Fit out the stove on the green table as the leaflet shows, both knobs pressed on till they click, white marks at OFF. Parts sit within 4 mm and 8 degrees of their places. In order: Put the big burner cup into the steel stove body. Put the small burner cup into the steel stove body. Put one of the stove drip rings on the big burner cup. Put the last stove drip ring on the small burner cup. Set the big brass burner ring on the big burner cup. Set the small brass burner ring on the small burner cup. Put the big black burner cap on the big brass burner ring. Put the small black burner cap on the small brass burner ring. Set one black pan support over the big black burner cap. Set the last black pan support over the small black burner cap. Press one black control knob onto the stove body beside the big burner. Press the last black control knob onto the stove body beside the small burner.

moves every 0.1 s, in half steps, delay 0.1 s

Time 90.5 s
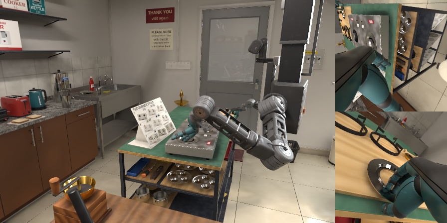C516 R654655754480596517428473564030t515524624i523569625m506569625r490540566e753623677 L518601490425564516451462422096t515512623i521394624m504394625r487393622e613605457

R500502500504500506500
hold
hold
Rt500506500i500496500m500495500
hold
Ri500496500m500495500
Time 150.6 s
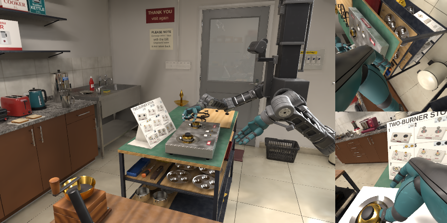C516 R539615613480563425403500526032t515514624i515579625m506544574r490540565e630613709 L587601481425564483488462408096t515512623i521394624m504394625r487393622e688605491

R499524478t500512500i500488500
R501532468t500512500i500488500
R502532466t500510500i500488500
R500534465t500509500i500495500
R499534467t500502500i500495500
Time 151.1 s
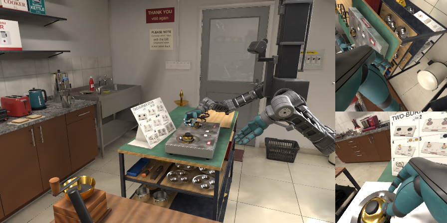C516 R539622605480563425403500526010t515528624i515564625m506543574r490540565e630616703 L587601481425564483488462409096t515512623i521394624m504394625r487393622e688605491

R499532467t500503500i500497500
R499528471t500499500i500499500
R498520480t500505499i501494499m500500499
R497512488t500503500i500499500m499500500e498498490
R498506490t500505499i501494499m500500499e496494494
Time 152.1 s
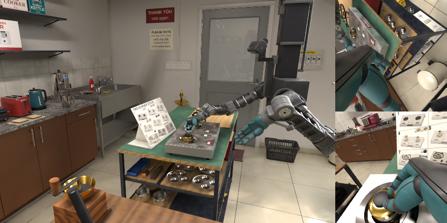C516 R538629597480563425403500526004t515533625i516561626m506544575r490540565e630617695 L587601481425564483488462409096t515512623i521394624m504394625r487393622e688605491

R500490504t500484500i499517500
R504480517t500482500i499518500
R504470532i500513499
R502464545i500505499
R501458553
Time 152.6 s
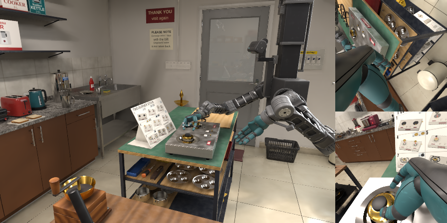C516 R538624601480563425404500526031t515515625i515578626m506544575r490540565e630616698 L587601481425564483488462408096t515512623i521394624m504394625r487393622e688605491

R502454555
R502462546
R501474533e498486530
R502488516
hold
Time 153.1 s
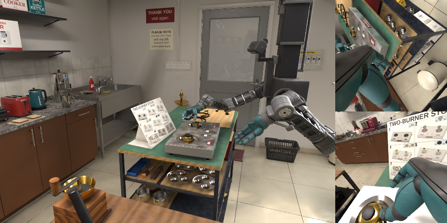C516 R539615613480563425403500526032t515514625i515579625m506544575r490540565e630613708 L587601481425564483488462408096t515512623i521394624m504394625r487393622e688605491

R500498500
hold
hold
hold
Re505514489
R501500498e515538470
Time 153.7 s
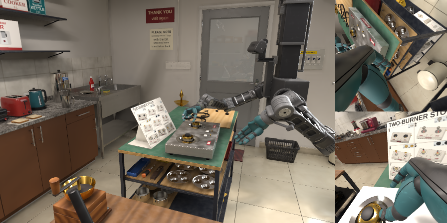C516 R539615613480563425403500526032t515514625i515579625m506544575r490540565e630614708 L587601481425564483488462408096t515512623i521394624m504394625r487393622e688605491

Re522552453
Re526554444
Re527550438
R500500500e529546434
Re528540429
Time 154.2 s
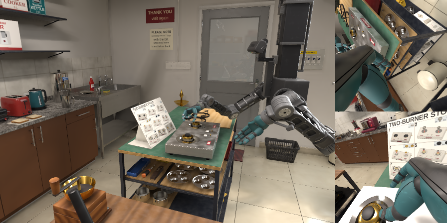C516 R539615613480563425403500526032t515514625i515579625m506544575r490540565e635624697 L587601481425564483488462409096t515512623i521394624m504394625r487393622e688605491

Re530534426
Re524522439
hold
hold
hold
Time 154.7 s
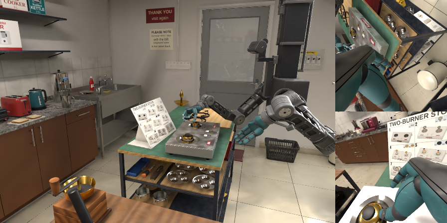C516 R539615613480563425403500526032t515514625i515579625m506544575r490540565e642632682 L587601481425564483488461409096t515512623i521394624m504394625r487393622e688605491

hold
R501500503
R508498517500504500500e503506519
R518498534500510500500e506510542
R531498555500516500500e509510574
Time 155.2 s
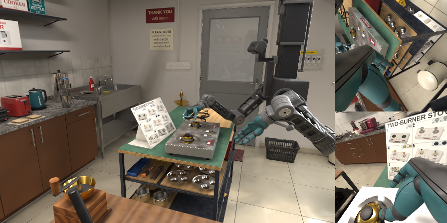C516 R540615615478563426404500528032t515514625i515579625m506544575r490540565e642632684 L587601481425564483488462409096t515512623i521394624m504394625r487393622e688605491

R540496574500520500500e513504601
R546496590501524498500e523506599
R547498597501526498500e537516577
R547500599501526498500e547522557
R544500600500526500500e548522549
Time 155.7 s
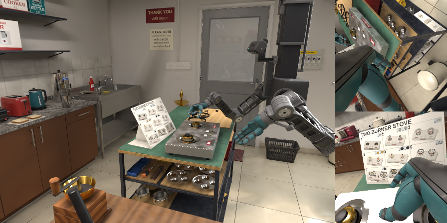C516 R552614640462564433413500550032t515514625i515579625m506544575r490540565e650636708 L587601481425564483488462408096t515512623i521394624m504394625r487393622e688605491

R539500602500528500500e549520547
R535502605501528498500
R533502606501528498500
R530506607501528498500
R526506607502528501500e550506541
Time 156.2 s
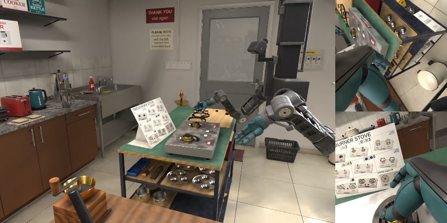C516 R561614668446564445429501570032t515514625i515579625m506544575r490540565e664641720 L587601481425564483488462408096t515512623i521394624m504394625r487393622e688605491

R524508606502528501500e550502541
R521508607501528498500e547500538
R522510605501528498500e547500533
R525510604500528500500e547498531
R527510603500528500500e550498530
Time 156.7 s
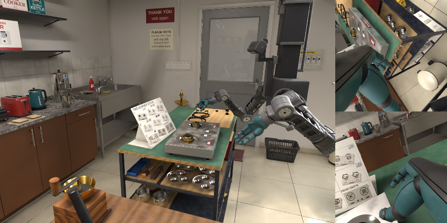C516 R567616693435564459446500584032t515514625i515579625m506544575r490540565e674641728 L587601481425564483488462408096t515512623i521394624m504394625r487393622e688605491

R532508603501528498500e550498526
R534510602503528499500e552496525
R540510600502526501500e558496523
R542512599500526500500e559496519
R547512597501526498500e559494515
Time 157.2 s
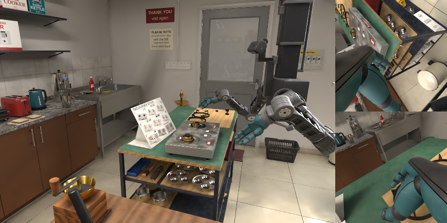C516 R576619721427564476468500595032t515514625i515579625m506544575r490540565e689640735 L587601481425564483488462408096t515512623i521394624m504394625r487393622e688605491

R549510593501526498500e559494510
R554510593500526500500e560496507
R556512592500524500500e560496502
R560512589501524498500e561498496
R562510588503524499500e559498490
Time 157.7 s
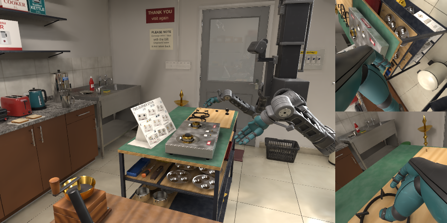C516 R590622747424565492491501600032t515514625i515579625m506544575r490540565e705639737 L587601481425564483488462408096t515512623i521394624m504394625r487393622e688605491

R563512586502524501500e558498488
R563512586500524500500e552500485
R565512587500524500500e545500480
R566514585501524498500e542500479
R567516581501524498500e537500479
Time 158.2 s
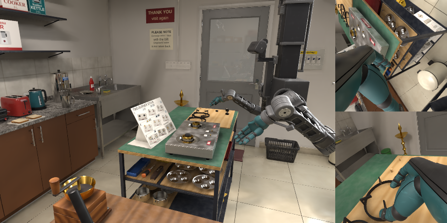C516 R607625771424565509512500599032t515514625i515579625m506544575r490540565e720638733 L587601481425564483488462408096t515512623i521394624m504394625r487393622e688605491

R567516581500526500500e536502478
R570518580500526500500e530502476
R571518578501526498500e527502477
R574522576501526498500e525502478
R575524574500528500500e519504480
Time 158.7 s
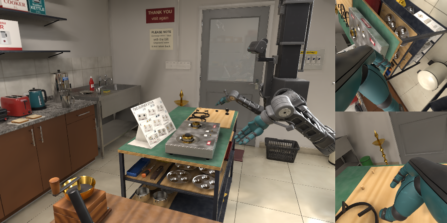C516 R628631794430565527536500593032t515514625i515579625m506544575r490540565e730639726 L587601481425564483488462408096t515512623i521394624m504394625r487393622e688605491

R576524572500528500500e517504481
R575524569502528501500e512504483
R571524563503526499500e509504484
R563524556501522498500e505504489
R548518540500518500500e501502492
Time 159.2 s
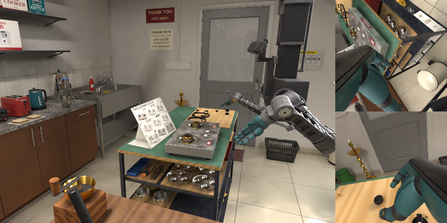C516 R646636811437565542556500583032t515514625i515579625m506544575r490540565e733639723 L587601481425564483488462408096t515512623i521394624m504394625r487393622e688605491

R532512527500514500500
R516506513
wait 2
R500500500
R497502501
R489508506
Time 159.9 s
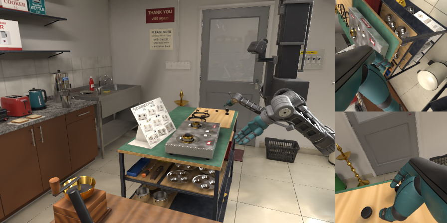C516 R652639816441565547562500578032t515514625i515579625m506544575r490540565e733640721 L587601481425564483488462408096t515512623i521394624m504394625r487393622e688605491

R477516512
R464526517
R456534522e466502522
R453536523e466502524
R455532524e464502522
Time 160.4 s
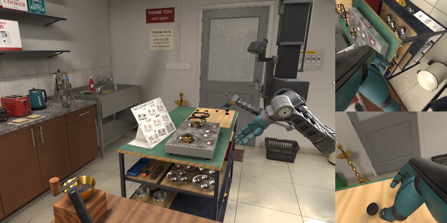C516 R644645820441566547562500578032t515514625i515579625m506544575r490540565e726641726 L587601481425564483488462409096t515512623i521394624m504394625r487393622e688605491

R466528518
R477522512
R485520509
R487516510
R490516509
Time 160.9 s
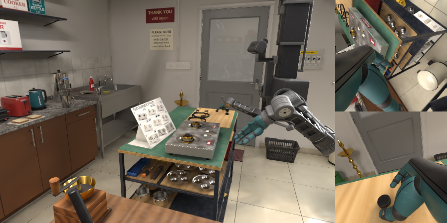C516 R637651824441565547562500578032t515514625i515579625m506544575r490540565e721642728 L587601481425564483488461409096t515512623i521394624m504394625r487393622e688605491

R490516509
R490516509
R491514507
R494508504
hold
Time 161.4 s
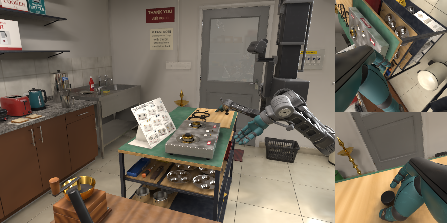C516 R634655827441565547562500578032t516514625i515579625m506544575r490540565e718642729 L587601481425564483488462408096t515512623i521394624m504394625r487393622e688605491

R500504500
Rt498500499
R500502500
R500498500i500501500
R500492500t498507500i500494500
Rt499512500i500488500
Rt500512500i500488500
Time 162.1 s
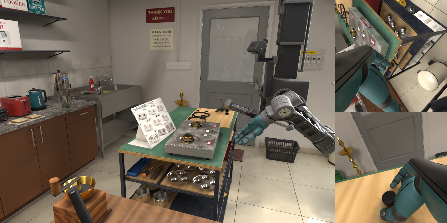C516 R634655827441565547562500578025t515519624i515574625m506544575r490540565e717642729 L587601481425564483488462408096t515512623i521394624m504394625r487393622e688605491

Rt500510500i500488500
Rt500509500i500490500
Rt500501499i500497499
Rt501507498i501491497m500500497r500501498
Rt502514496i503486495r500500497
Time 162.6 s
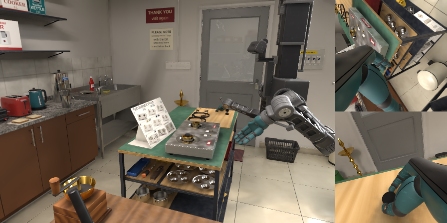C516 R634654827441565547562500578016t515524625i515567626m506544575r490540565e717642729 L587601481425564483488462408096t515512623i521394624m504394625r487393622e688605491

Rt502516496i503486496m500500497
Rt501518495i502484495m500500497r500500497
R500496500m500500497r500500497e505496504
R500482500m500500497e505492509
R499464497t502517496m500500497r500500497e503492512
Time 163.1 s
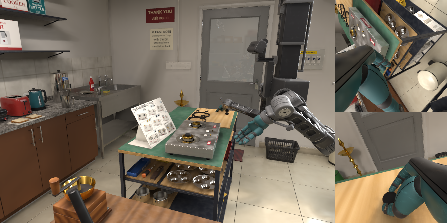C516 R634653827441565547562500578014t514526624i515566625m506544569r490540560e718641730 L587601481425564483488462409096t515512623i521394624m504394625r487393622e688605491

R494450489500496500500
R488444473500492500500m500500497r500501497
R477450447500484500500
R468462423500478500500m500500497e521498492
R460470411498474499500r500501499e523498492
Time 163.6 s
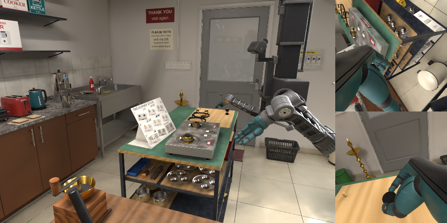C516 R630641818437565542555500583014t515525624i515566625m507544565r490541557e719640731 L587601481425564483488462408096t515512623i521394624m504394625r487393622e688605491

R456470411500472500500e516498494
R450472413500472500500m500501499r500501499e508498497
R446476413500472500500e501498503
R441478416499472502500e494498508
R438480417497470501500e486496512
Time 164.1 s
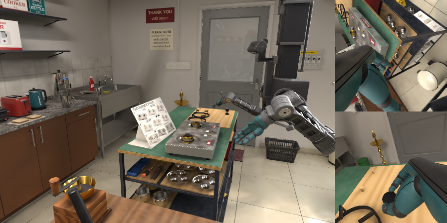C516 R617634794429565525533499594015t515525624i515566625m507545563r490542556e722640730 L587601481425564483488462409096t515512623i521394624m504394625r487393622e688605491

R435480418498470499500e480496515
R435480418500472500500e475496518
R437482418500472500500e473496517
R441482416500472500500e471496516
R443484414500472500500e469498517
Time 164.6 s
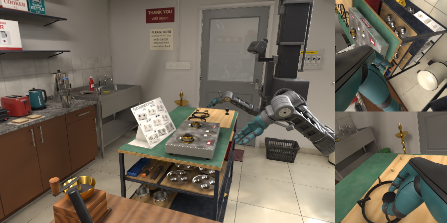C516 R600629771425566506508500600015t515525624i515566625m507545563r490542556e717639734 L587601481425564483488461409096t515512623i521394624m504394625r487393622e688605491

R444484413499472502500e465498515
R446484409499472502500e462498512
R450484409498472499500e459498509
R454486406498472499500e457500508
R456486405500474500500e455502504
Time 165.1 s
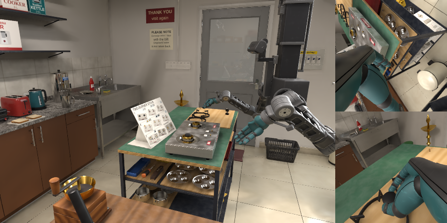C516 R584625744426566485480500598015t515525624i515566625m507545563r490542556e704638738 L587601481425564483488461409096t515512623i521394624m504394625r487393622e688605491

R459486404500474500500e452502499
R460486402499474502500e452502495
R462490401499472502500e451504492
R467492401498472499500e450506489
R471492400498472499500e452504486
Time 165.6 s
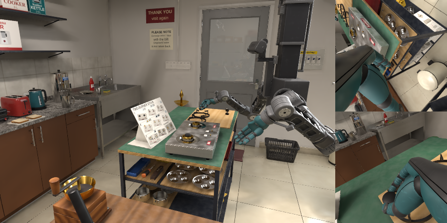C516 R575622720431566470459500591015t515525624i515566625m507545563r490542556e694639737 L587601481425564483488461409096t515512623i521394624m504394625r487393622e688605491

R475492397500472500500e455504483
R480494395500472500500e459506480
R485496398500472500500e459506478
R489498404497474501500e466506479
R493498416497476501500
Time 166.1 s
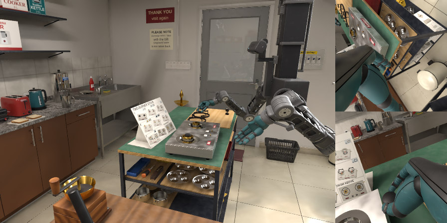C516 R569621692441566453438500578015t515525624i515566625m507545563r490542556e682641732 L587601481425564483488461409096t515512623i521394624m504394625r487393622e688605491

R497498436500482500500
R499500456500488500500
R501500478500492500500
R501500494
hold
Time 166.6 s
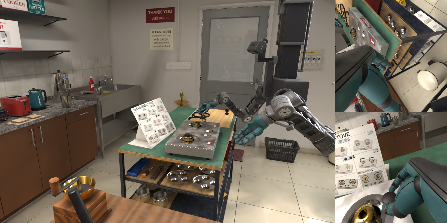C516 R569620679447566446429500570015t515525624i515566625m507545563r490542556e676642728 L587601481425564483488461409096t515512623i521394624m504394625r487393622e688605491

hold
R492504488
R483510473
R473514456
R467518444
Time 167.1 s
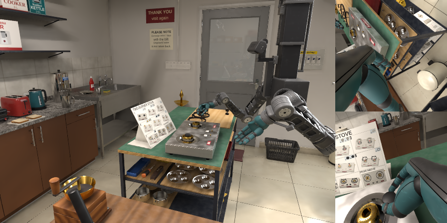C516 R566622674447566446429500570015t515525624i515566625m507545563r490542556e673643724 L587601481425564483488462409096t515512623i521394624m504394625r487393622e688605491

R463522438e464504456
R465522439e467502460
R473526456e480504470
R485528474e495506481
R496524489e505506493
